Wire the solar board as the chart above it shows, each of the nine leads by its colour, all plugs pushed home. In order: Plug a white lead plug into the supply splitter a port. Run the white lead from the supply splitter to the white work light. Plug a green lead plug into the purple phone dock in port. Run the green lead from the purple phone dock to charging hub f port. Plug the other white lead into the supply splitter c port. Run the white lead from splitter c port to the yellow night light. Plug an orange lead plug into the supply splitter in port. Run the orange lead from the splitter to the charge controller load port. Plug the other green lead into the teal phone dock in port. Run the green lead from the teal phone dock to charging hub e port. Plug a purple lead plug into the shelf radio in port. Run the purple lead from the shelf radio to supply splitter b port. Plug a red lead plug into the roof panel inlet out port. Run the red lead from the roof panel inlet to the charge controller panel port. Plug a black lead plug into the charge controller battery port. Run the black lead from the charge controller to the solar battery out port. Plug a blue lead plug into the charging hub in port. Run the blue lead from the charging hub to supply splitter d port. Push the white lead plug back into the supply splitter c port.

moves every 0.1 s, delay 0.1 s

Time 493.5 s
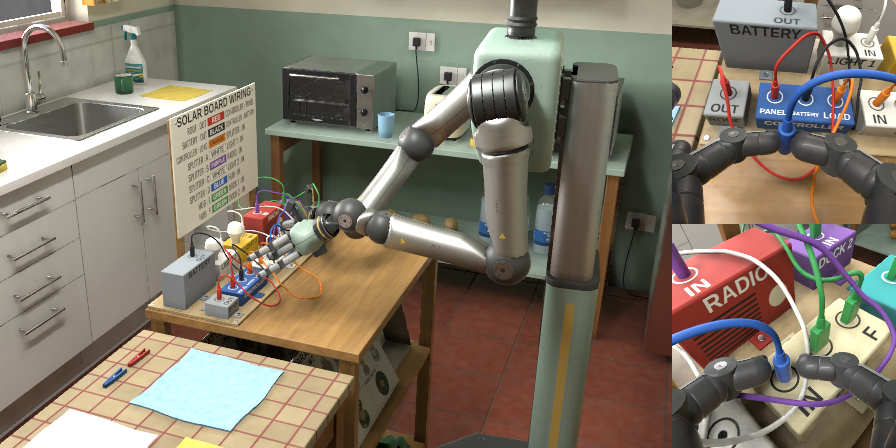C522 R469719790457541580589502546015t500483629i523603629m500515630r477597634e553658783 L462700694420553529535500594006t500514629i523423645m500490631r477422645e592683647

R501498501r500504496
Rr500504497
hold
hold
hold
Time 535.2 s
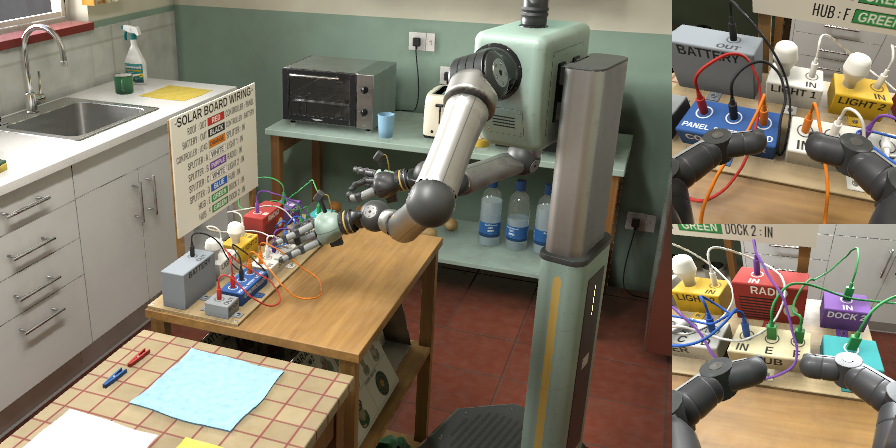C522 R506698795407529524522489597020t500480629i523601630m500518631r477603629e634681821 L470699720408530525526497597024t500523629i523397629m500482630r477401632e549645637

R496500497495503507500 L510496474501504505500t500499499i500500501m500501500
L507497487501502503500m500502499
R501499500 Lt500496499i500503503m500506498r500498498
L501499500t500499501i500501500m500499501r500496496
Li500499499r500496496
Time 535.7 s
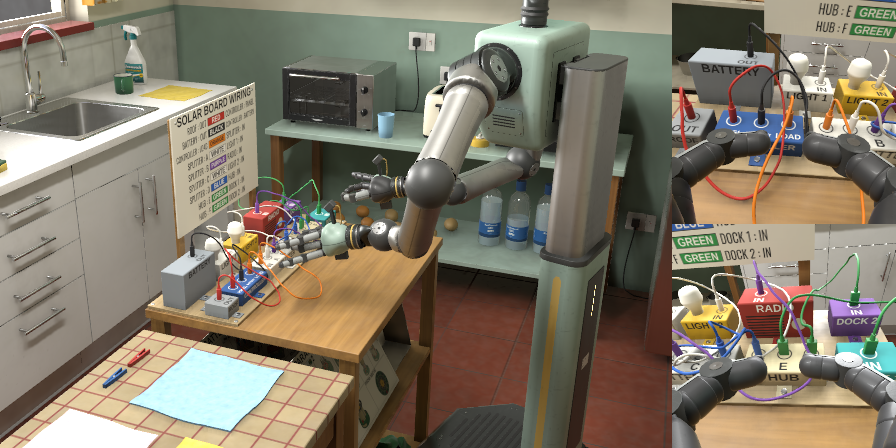C522 R503698793406521526527499596020t500480629i523601630m500518631r477603629e633681816 L474698709408521533534500594020t500521629i523398630m500484630r477402633e547634631

Lm500496502r500493494
hold
R502499501 Li500497497r500496496
L502500501
Lt500500499i500497497
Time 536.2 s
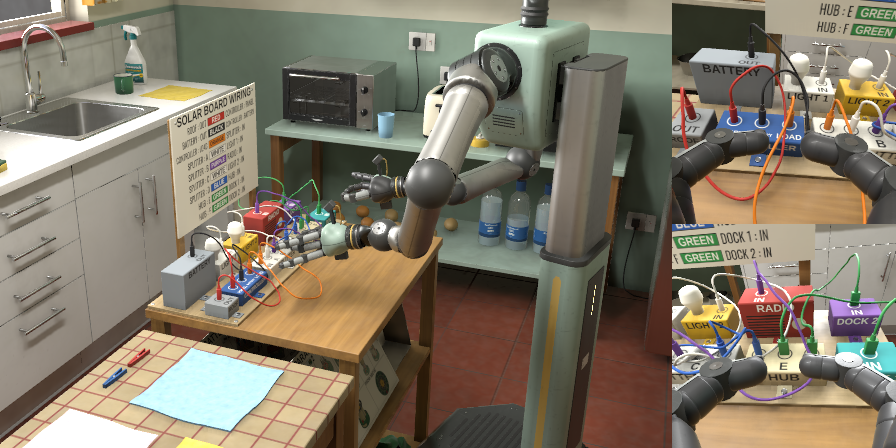C522 R504698793406521526527499596020t500480629i523601630m500518631r477603629e633681817 L474698709408521533534500594020t500520630i523399631m500483631r477397629e548634631

R501499501 L502499501
hold
hold
B500502505
B498508518
B496515536
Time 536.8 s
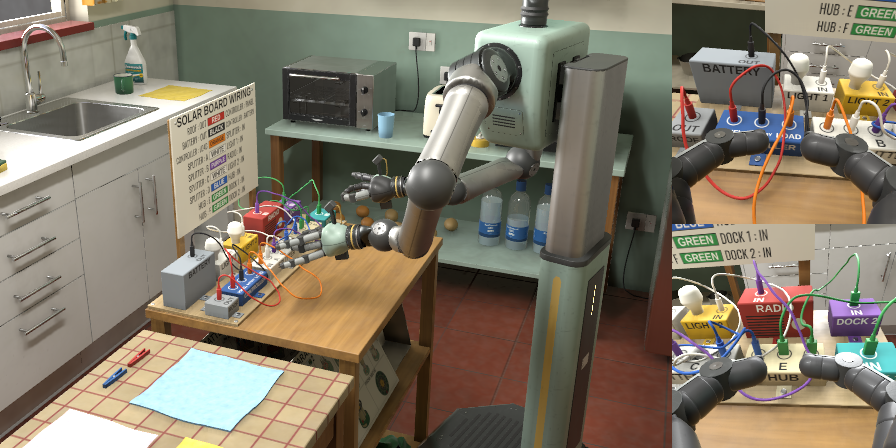C522 R503698792406521526526499597020t500480629i523601630m500518631r477603629e633681816 L474698708408521532533500594020t500520629i523400631m500483631r477398629e548635631

B495521550
B495526559
B494526558
B495522551
B496516539
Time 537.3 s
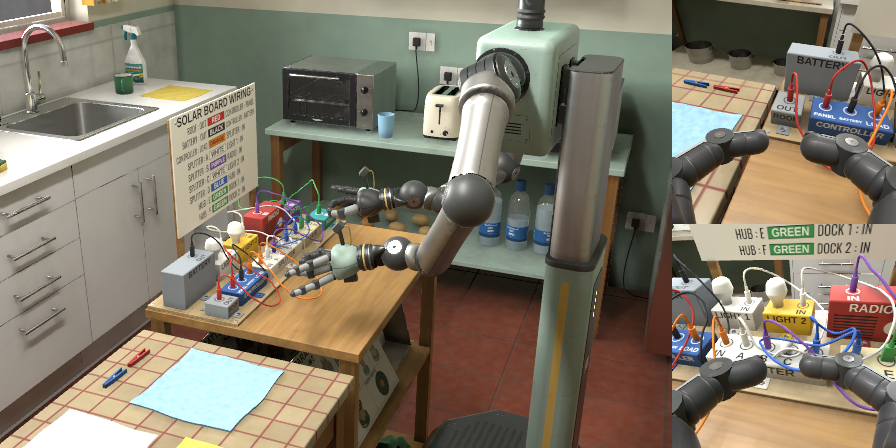C522 R492698757403521508508499600020t500480629i523601630m500518631r477603629e615681805 L479698669403521515515499599020t500520629i523400631m500483631r477398629e566635607

B498507519
hold
hold
hold
hold
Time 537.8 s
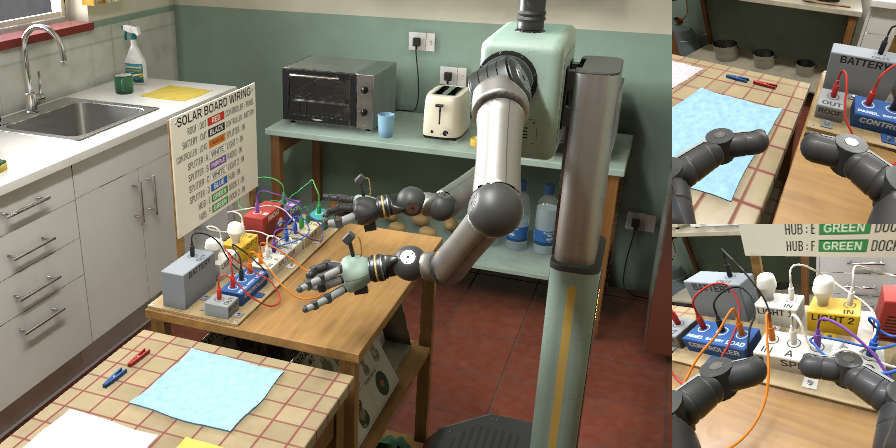C522 R490698745402521501501499600020t500480629i523601630m500518631r477603629e609681801 L483698656403521508508500600020t500520629i523400631m500482631r477398629e574635600

hold
hold
hold
hold
R500499505498497496500
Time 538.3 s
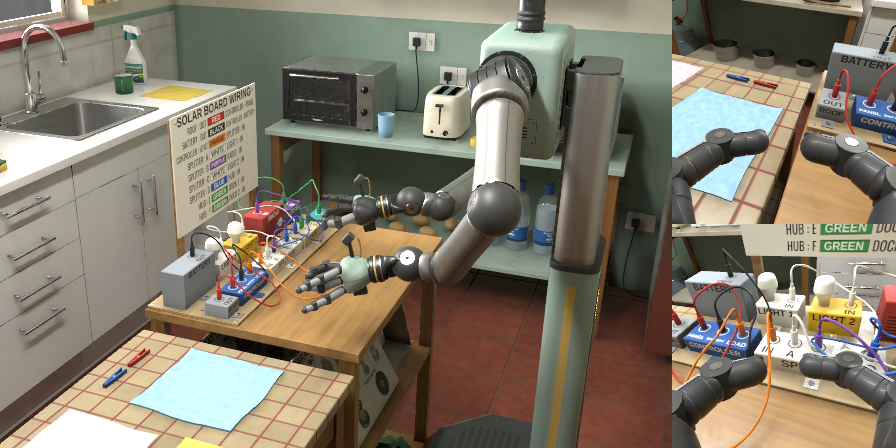C522 R490698744402521501501499600020t500480629i523601630m500518631r477603629e609681800 L483698656403521508508500600020t500520629i523400631m500482631r477398629e574635599

R498499507496494492500 L501499500
R496499510495493489500
R496499511495493487500
R496497510496495486500
R495497509497497486500
